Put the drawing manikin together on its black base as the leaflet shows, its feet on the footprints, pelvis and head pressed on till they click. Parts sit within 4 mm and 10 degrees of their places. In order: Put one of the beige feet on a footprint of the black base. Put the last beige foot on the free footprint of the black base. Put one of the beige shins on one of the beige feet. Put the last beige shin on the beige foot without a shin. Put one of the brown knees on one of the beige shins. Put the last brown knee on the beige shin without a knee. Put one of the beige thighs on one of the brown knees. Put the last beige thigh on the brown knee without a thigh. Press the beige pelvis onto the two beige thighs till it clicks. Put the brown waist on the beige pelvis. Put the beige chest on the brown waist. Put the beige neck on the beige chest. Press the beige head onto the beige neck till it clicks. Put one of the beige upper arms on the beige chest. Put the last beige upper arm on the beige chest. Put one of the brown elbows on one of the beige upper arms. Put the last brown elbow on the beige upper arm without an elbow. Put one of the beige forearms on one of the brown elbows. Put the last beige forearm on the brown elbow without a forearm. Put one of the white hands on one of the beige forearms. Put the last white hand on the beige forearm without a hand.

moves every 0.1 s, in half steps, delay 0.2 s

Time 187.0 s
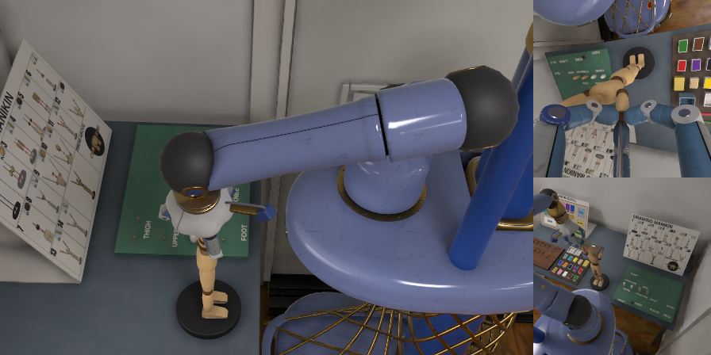C548 R485704410501594535438528427009t500487632i510505632m489506632e563627397

R502502501t500502498i497498498m503498498
Rt500501500i499500500m501500500
Rt500499500i501501500m499501500
Rt500498500i502501500m498501500
R499500502t500497500i502501500m498501500
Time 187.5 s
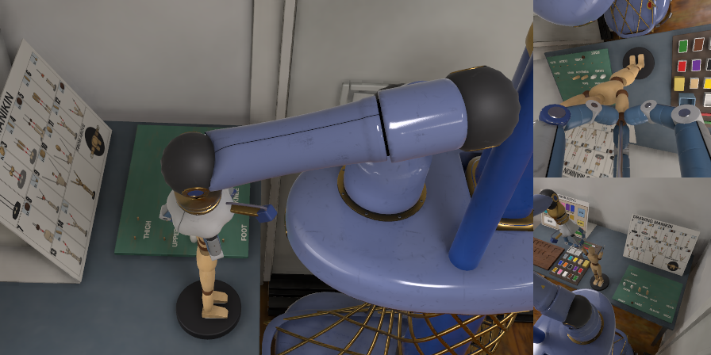C548 R485704410501594535438528427010t500487632i511506632m488506633e564627397

Rt500497500i503501500m497501500
Rt500497500i504503500m497502500
hold
Ri501501500m500501500
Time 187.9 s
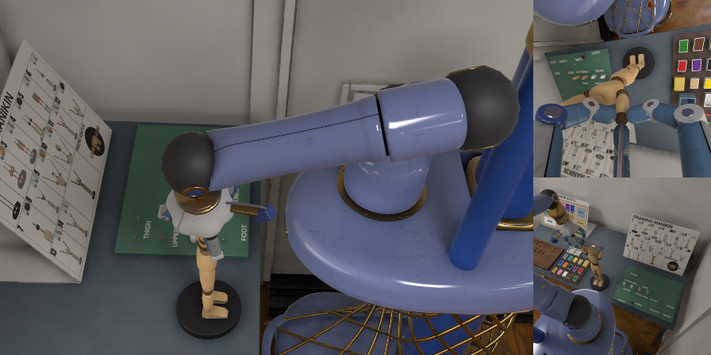C548 R485704410501594535438528427017t500483632i514507632m485508632e564627397

R499484493t500495500i505503500m496503500
R500462487
R499436478
R501416470e499490511
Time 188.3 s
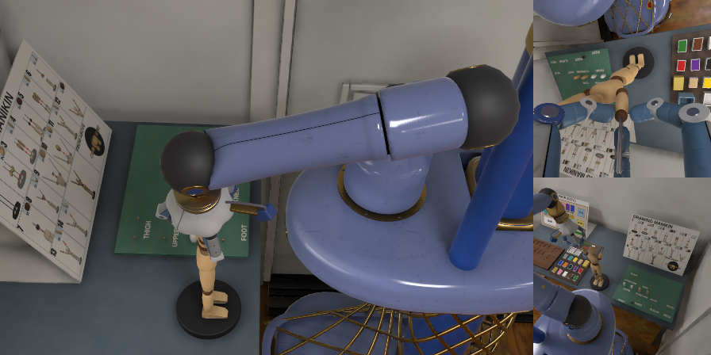C548 R485700409501594535438528427026t500479632i518510632m482510632e564626398

R493404472e491492509
R486404483501502498500e480490511
R474442512497512501500
R461492546496526505500
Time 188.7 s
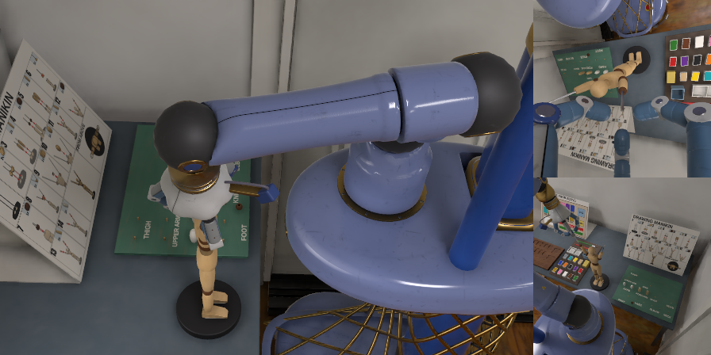C548 R484681403501594535438528427029t500477632i520511632m481511632e563624401

R455534569496532505500
R453554578495530506500e453510496
R454560580493526506500e450512494
R454562580495526506500
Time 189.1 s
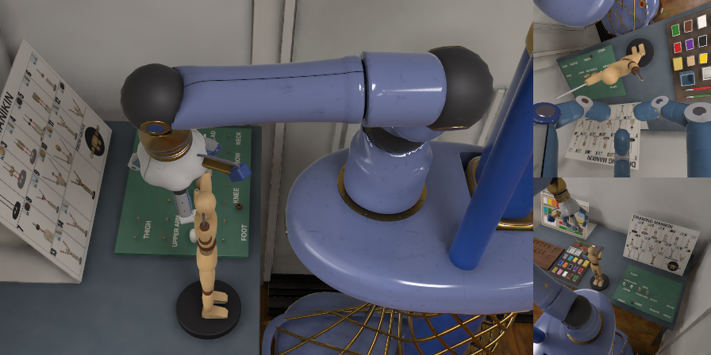C548 R475685415505595531424524440029t500477632i520511632m481511632e554624401

R452562579495526506500
R453564582495526506500
R453562582495526506500e430520508
R454562580494526508500e427526510
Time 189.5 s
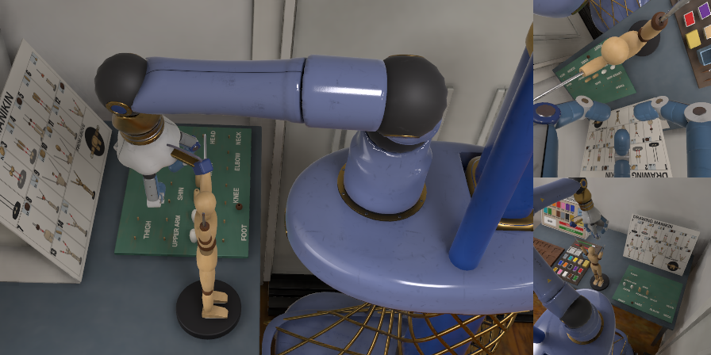C548 R465699432508596525413519454029t500477632i520511632m481511632e540627401

R463566580494526508500e432526515
R477572580494528508500
R496578575494530508500
R517584567494532508500
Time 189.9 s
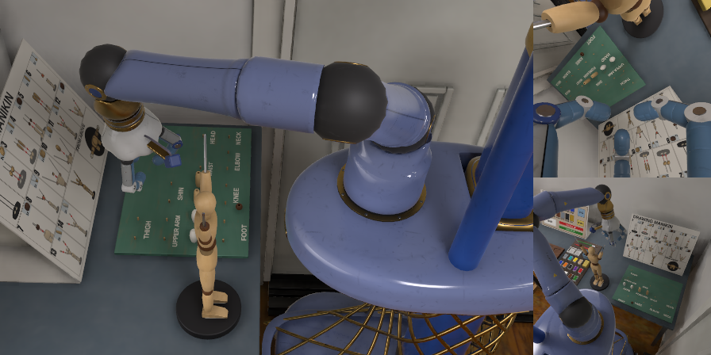C548 R457713448508598520405514472029t500477632i520511632m481511632e525633404

R537584559494532508500e470514508
R551582552495530506500e478512505
R560582547495528506500e478508510
R561582544495528506500e476506518
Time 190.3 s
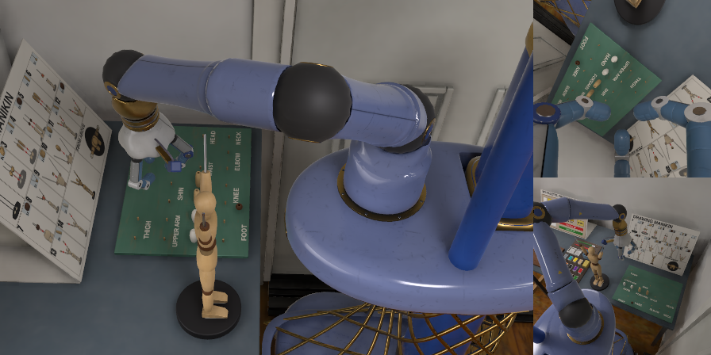C548 R463731461508599513401509494029t500477632i520511632m481511632e517636406

R561582544495528506500e469506525
R561580544495530506500e461510533
R563580544495530506500e452512542
R561580544495528506500e448516551
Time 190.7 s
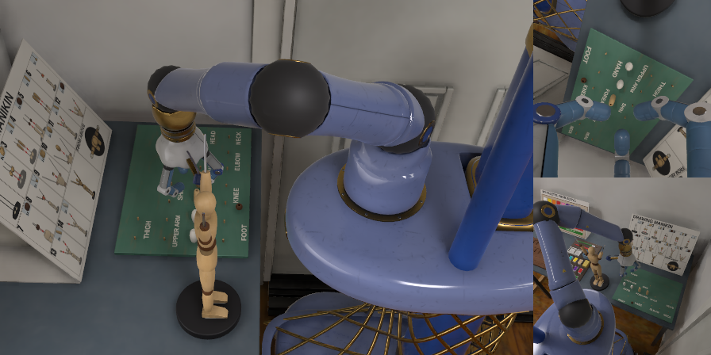C548 R476748471506600508401504515029t500477632i520511632m481511632e510638412

R561580544495528506500e441524561
R561580544495530506500e436534567
R555574538495528506500e439542566
R546566534496524505500e446550561
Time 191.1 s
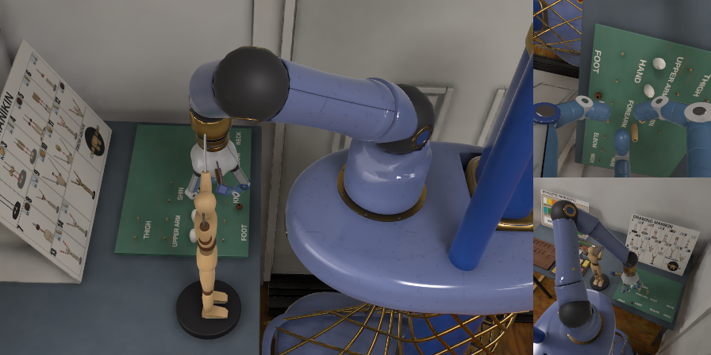C548 R489766480502600503407501536029t500477632i520511632m481511632e497643424

R535556525497516503500e456552543
R521546516e468548527
R510528507499502502500e482532511
R504510502e494514504
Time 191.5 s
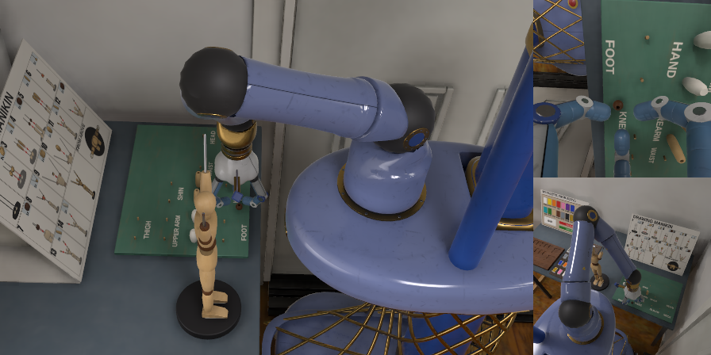C548 R497779486501600500412500547029t500477632i520511632m481511632e487654433

hold
hold
R500500500
hold
hold
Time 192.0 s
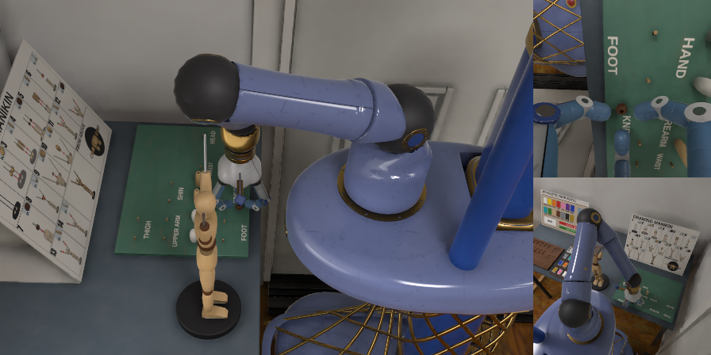C548 R497780486500600500412500547029t500477632i520511632m481511632e487655433

Re502488514
Re504472535
Re505468542
hold
hold
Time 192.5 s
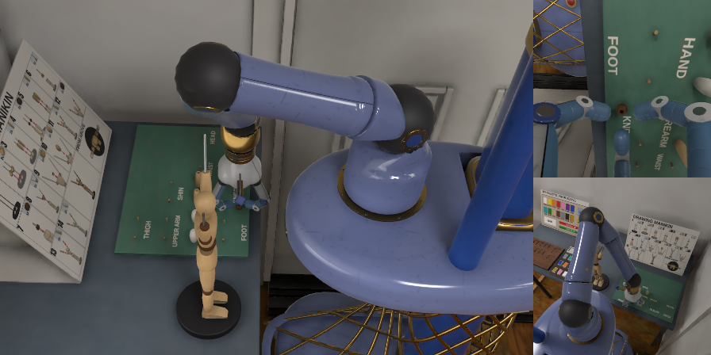C548 R497780486500600500412500547029t500477632i520511632m481511632e487651439

R499512502t500503500i498499500m502499500
R499524502t500505500i496498500m504498500
R501526503
R502520501t500504500i496498500m504498500
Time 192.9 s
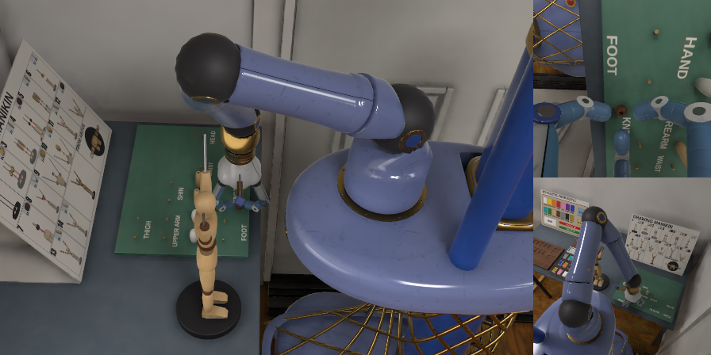C548 R497783486500600500412500547025t500480632i518511632m482510632e486653440

Rt500503500i496498500m504498500
Rt500503500i496498500m504498500
R498500499t500503500i496498500m504497500
Rt500504500i496497500m504497500
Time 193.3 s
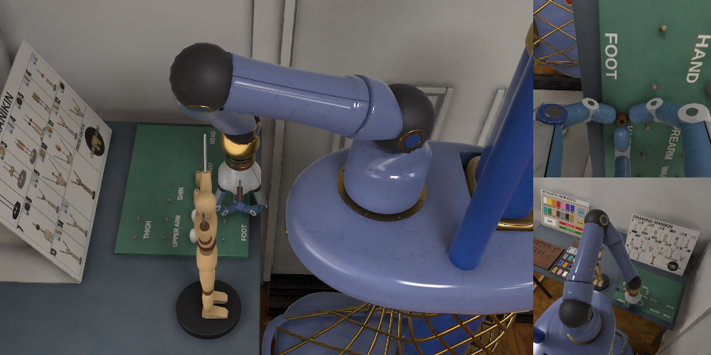C548 R497785486500600500412500548016t500484632i514508632m487508633e485656440

R500500500i496497500m504497500
Rt500499500i500499500m501500500
Rt500501498i497498497m503499497
Rt500503497i494497495m506497495
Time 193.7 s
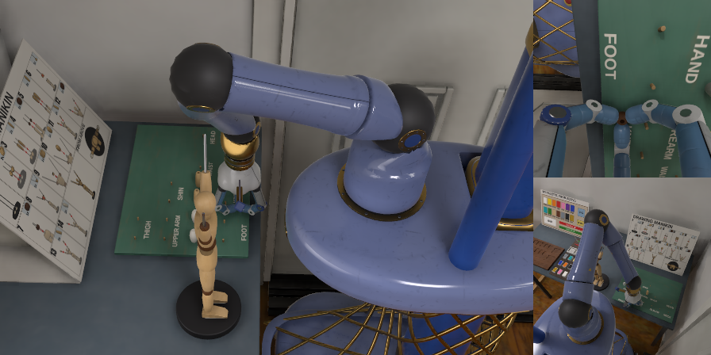C548 R497785486500600500412500547010t500486633i511506633m489506633e485656440

Rt500505497i493497495m507496495
hold
R500496500m506497496
R500482500
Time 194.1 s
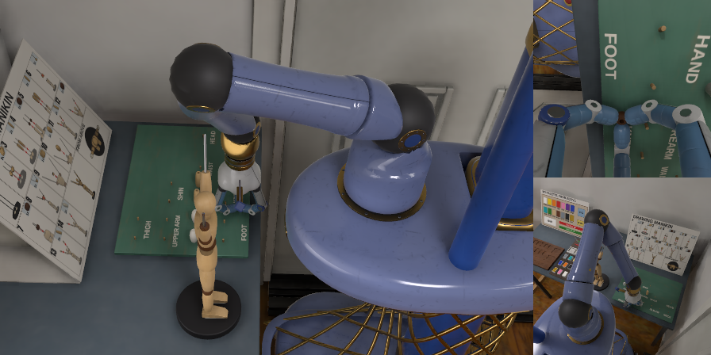C548 R497785486500600500412500547009t500487632i511506632m490506632e485656440

R500462500
R500434500
R500414500
R501400498
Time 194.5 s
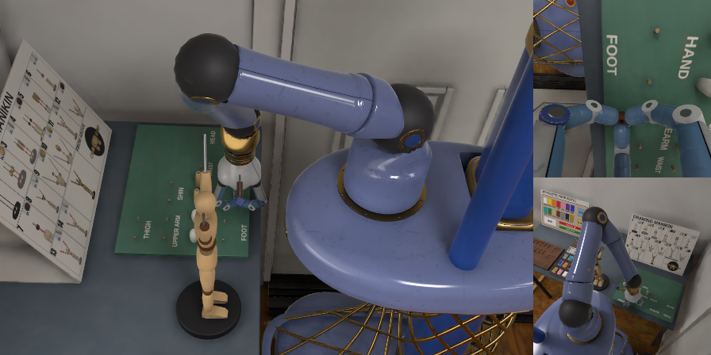C548 R497777486500600500412500547009t500487632i511506632m490506632e489648440

R501392498
R499390497e584420466
R497390492e586438456
R491394476495502497500e585448453
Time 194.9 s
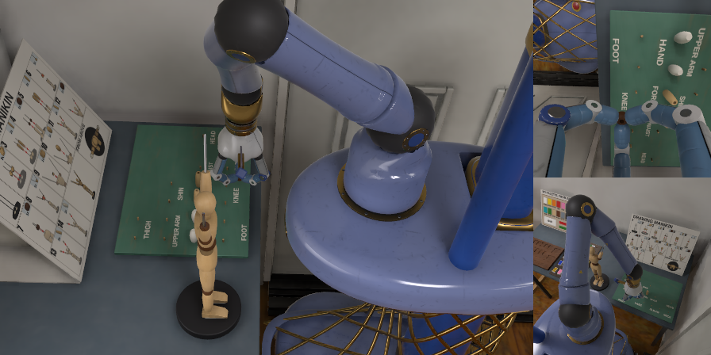C548 R497755486499600500412499547009t500487632i511506632m490506632e505628437

R487400461488504497500e583458459
R483406450486504498500e578466463
R479408444484502497500e574474468
R477410441484502497500e567480474
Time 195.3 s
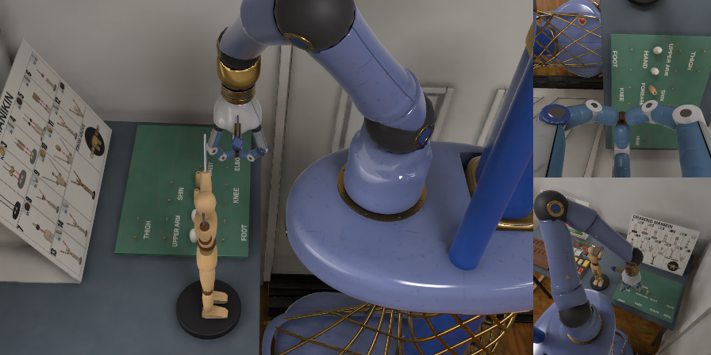C548 R494733479499600494413503549009t500487632i511506632m490506632e524617428

R477408441484504497500e561484477
R477408441484504497500e553486480
R477410441484504497500e545492483
R477408441483502499500e539494487
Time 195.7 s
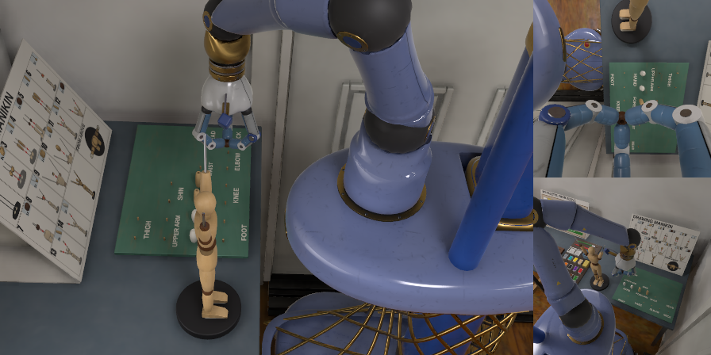C548 R490714466501599483414509550009t500487632i511506632m490506632e537614423

R477410441483502499500
R478412443483504499500
R477418445483504499500
R483434455486502498500
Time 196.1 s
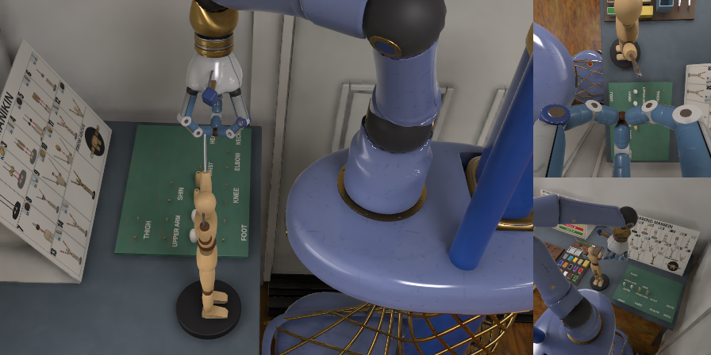C548 R485695453501596473415515551009t500487632i511506632m490506632e545613420

R488454468490500498500
R494476484
hold
R498498499
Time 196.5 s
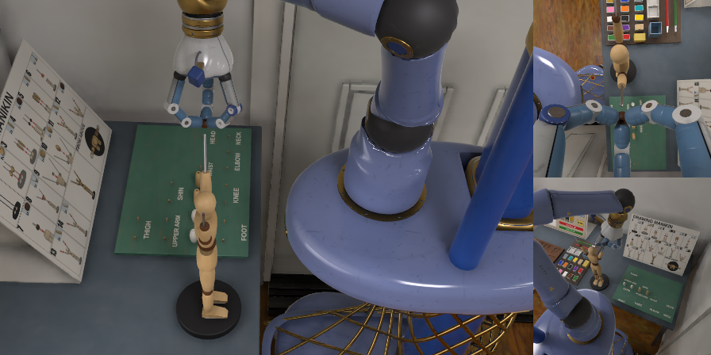C548 R483685446502594467416519550009t500487632i510506632m490506632e547612420

hold
hold
hold
R503510495
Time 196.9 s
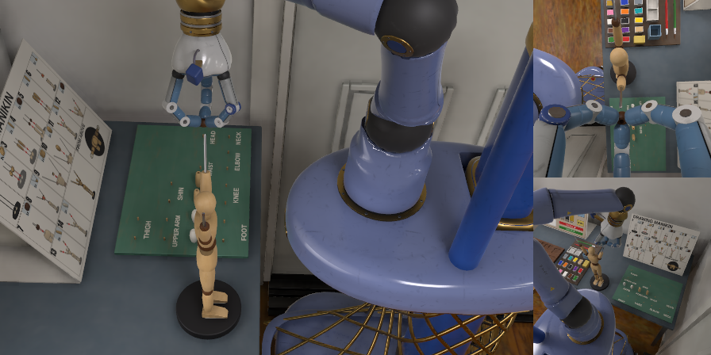C548 R483685446502594466416519550009t500487632i510506632m490506632e547612420

R502518490503500499500
R502520490
R502520492
R500528491
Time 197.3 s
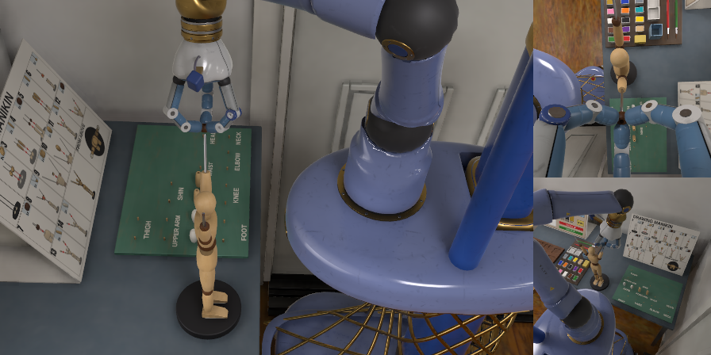C548 R483688445502595467416519550009t500487632i511506632m490506632e547613419

R500538487
R500550480
R501554478
R501546483502500501500
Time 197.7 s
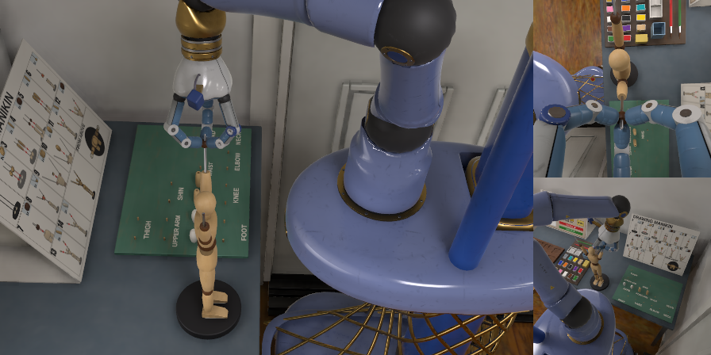C548 R483696442502594467416519550009t500487632i511506632m490506632e546614417

R501532489
R501516494
hold
hold
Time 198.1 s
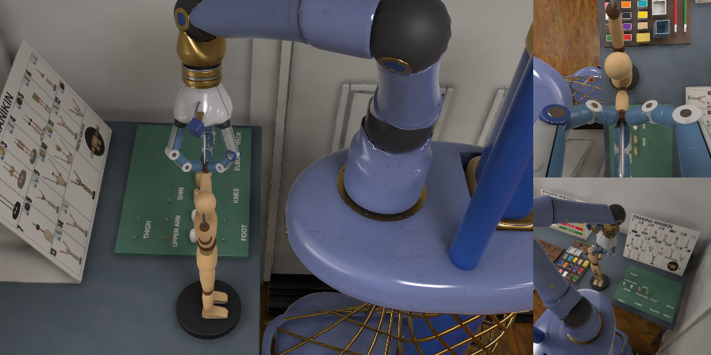C548 R483703439502595468416519550009t500487632i511507632m490506632e545615416

hold
R500500500t500502499i497498498m503498498
R500502500t500501500i499500500m501500500
Rt500499500i501500500m499501500
Rt500498500i502501500m498501500
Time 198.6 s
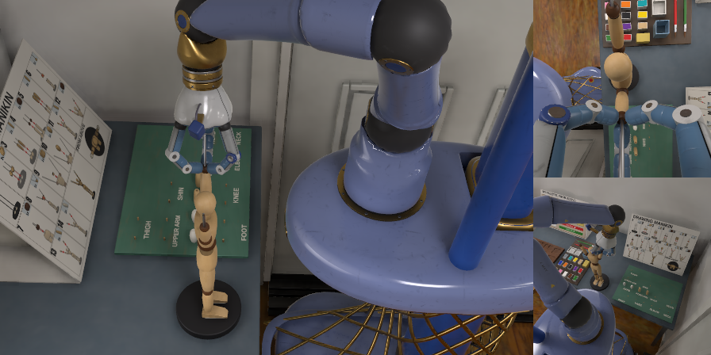C548 R483703439502595468416519550009t500487632i511507632m489506632e545615416

Rt500497500i502501500m498501500
Rt500497500i503502500m497502500
Rt500496500i504503500m495503500
R499494502t500498500i503502500m497502500
R498476508t500494500i505503500m494503500
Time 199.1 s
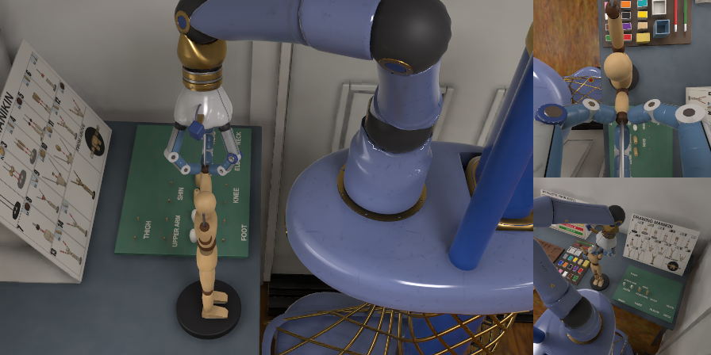C548 R483704439502595468416519550017t500483632i514509632m486508632e545615416

R499454517i504502500
R499430526m497502500e508494510
R499420537
R496446556503496499500
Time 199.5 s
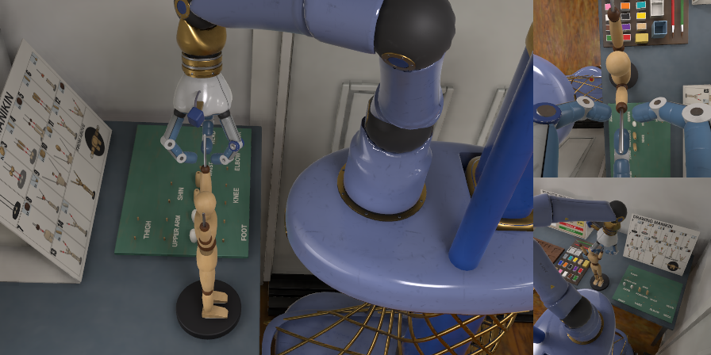C548 R483694442502595468416518550028t500477632i519511632m481511632e547614417

R493488572506490501500
R492538571508488502500
R493574563510488502500
R494592557512488503500e449506520
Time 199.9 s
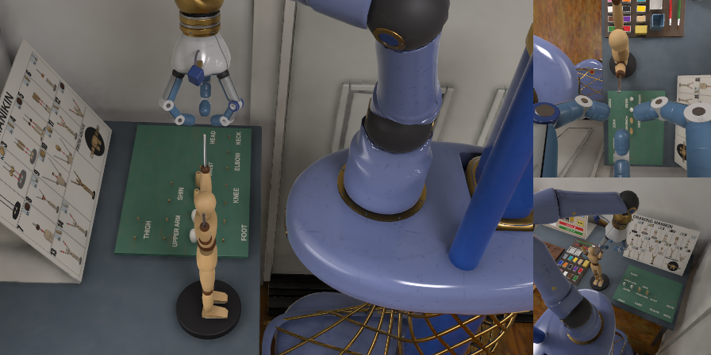C548 R482691455503596471413516546029t500477632i519511632m481511632e543611425

R493596554512488503500e438516511
R491598553512488503500e432524508
R491596553512488503500e430530509
R493596554512488503500e427534510
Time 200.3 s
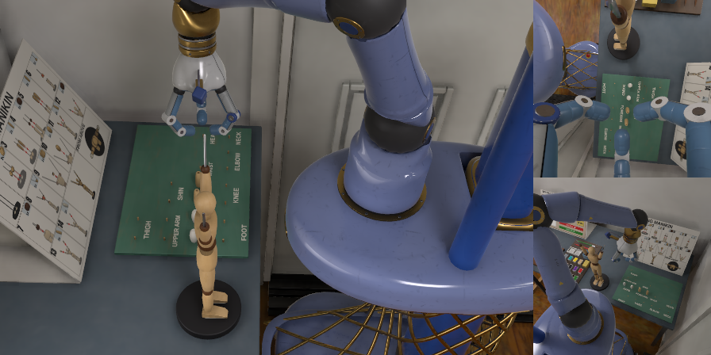C548 R480711467504597478409512539029t500477632i519511632m481511632e530614429

R493596554511488505500e423538513
R493598554511488505500
R494598557514488504500
R495596555514488504500e430552527
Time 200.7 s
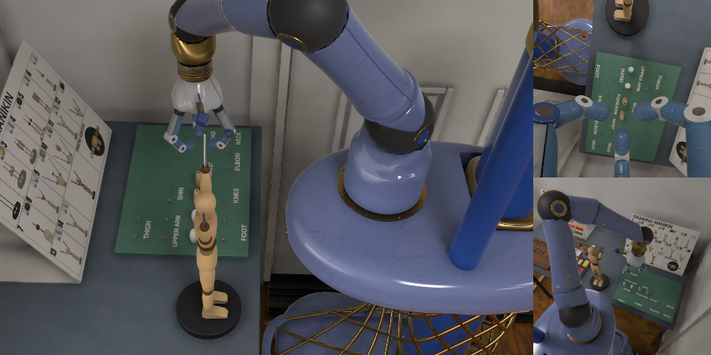C548 R478731478503599485405508532029t500477632i519511632m481511632e513622432

R493598554511486505500e430556532
R493598554511486505500e434560538
R495596555512488503500e441560543
R494592552512488503500e447560544
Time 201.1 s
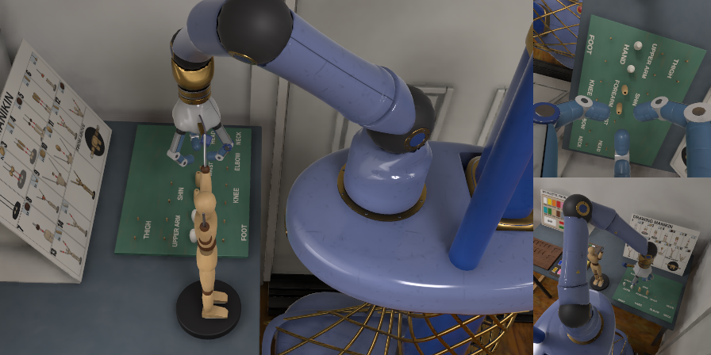C548 R476752490502600492403504523029t500477632i519511632m481511632e498634439

R493586548509490504500e454558543
R496568538507492503500
R499546526505494503500
R500522513
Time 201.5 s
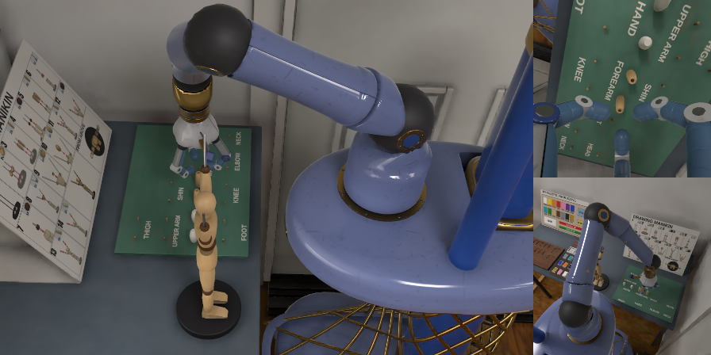C548 R475770500501600498401502516029t500477632i519511632m481511632e488646448

R500508504
hold
hold
R500502500t500501500
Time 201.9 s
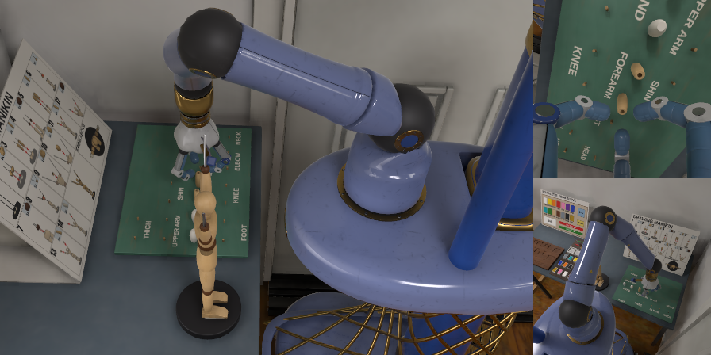C548 R475773501500600499401501515029t500477632i519511632m481511632e487648449

R499516502502500501500t500505500i496497500m504498500
R497532501
R497536501502500501500t500504500m504498500
R500530500t500503500i496498500m504498500
R503516499t500503500i496498500m504498500
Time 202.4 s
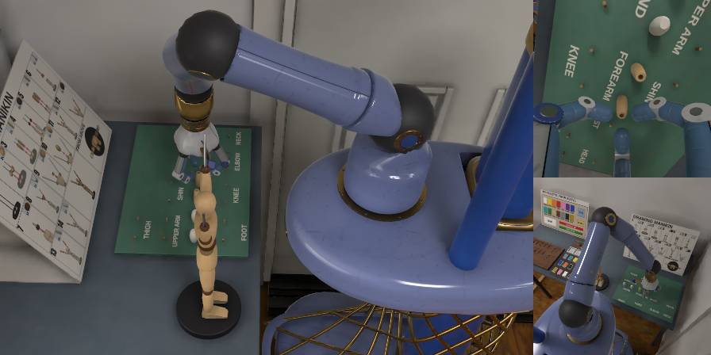C548 R474777501500600500401500515022t500481632i516509632m484510632e485651451

Rt500503500i496498500m504497500
R500500500t500504500i496498500m504497500
Ri496498500m504497500
Rt500501500i496498500m502499500
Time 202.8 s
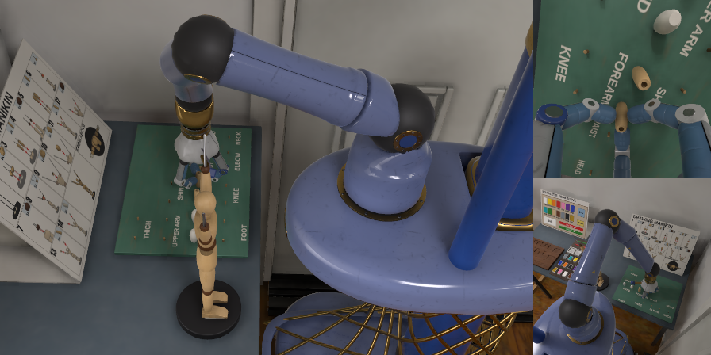C548 R475780501500600501401500515013t500485632i512507632m488507633e484653452

Rt500501498i497498497m504498497
Rt500504497i493496494m507496494
Rt500507495i490494491m511494491
Ri491495493m510495493
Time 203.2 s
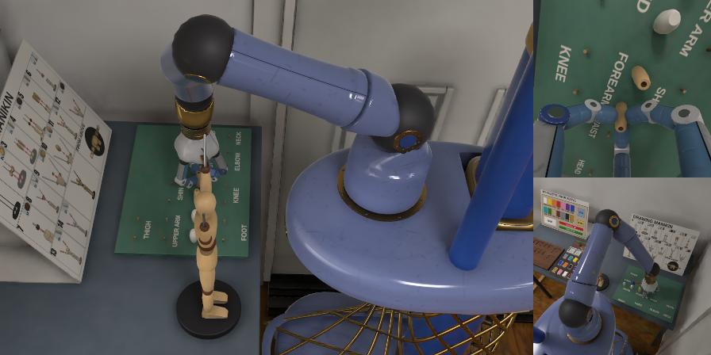C548 R474780501500600501401500515010t500486632i510506632m489506633e484653452

hold
R500496500
R500482500
R499462497e511478481
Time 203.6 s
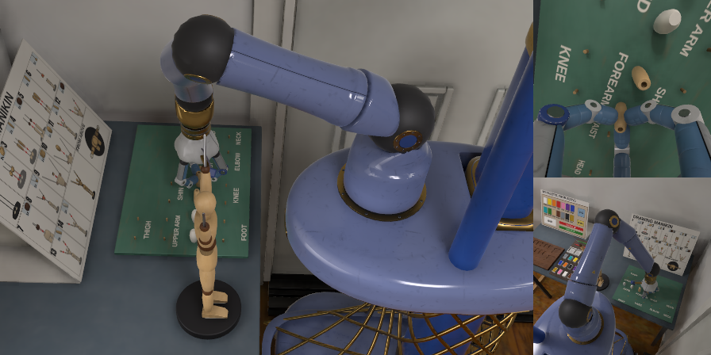C548 R474780501500600501401500515009t500486631i510506632m490506632e484652452

R493438486e521462464
R485424471503498499500e533452447
R477418454505492498500e542450429
R470418440508486497500e549456412
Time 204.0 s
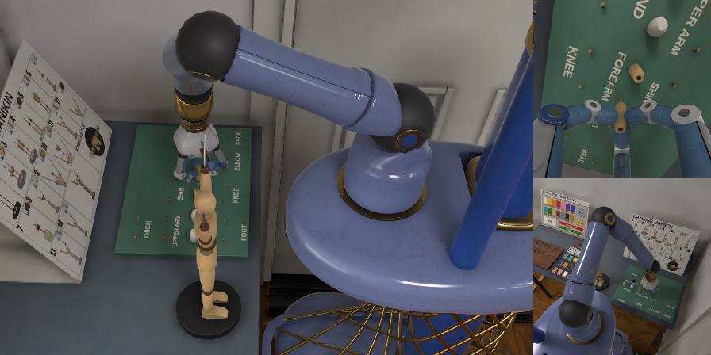C548 R473770499499600501401499514009t500486631i510506632m490506632e489645445

R464418430511484496500
R463420428511486496500
R463420428508488497500
R465422429508488497500
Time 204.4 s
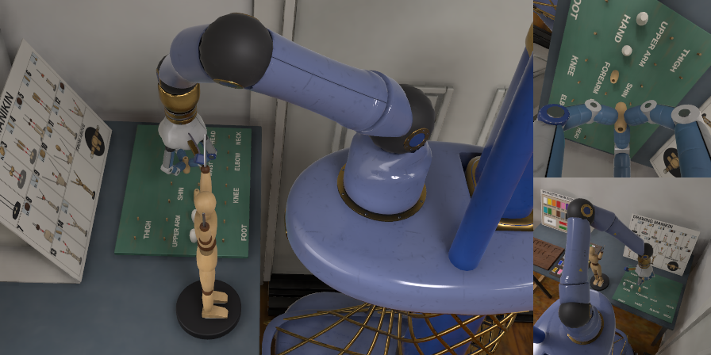C548 R467753487501600507400500505009t500486631i510505632m490506632e501636427

R462422430510486498500m509494493e552488434
R462422430511486496500e550494439
R463422428509486495500e547496451
R465420429508488497500e543496460
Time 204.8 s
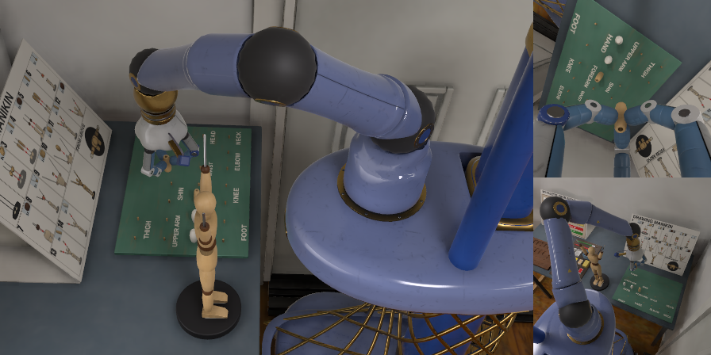C548 R460736472501599514400501496009t500486631i510505632m490506632e512632414

R468420426510486498500e542496462
R475422425510486498500e542496466
R490424421508488497500e546494471
R507426417508488497500
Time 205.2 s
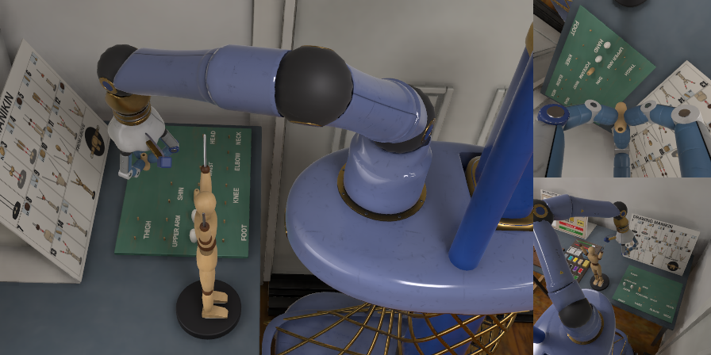C548 R454720457501598521401504486009t500486631i510506632m490506632e522631407

R527432418508490497500
R539436419506490496500
R548440421505492498500e574488479
R553444419505492498500
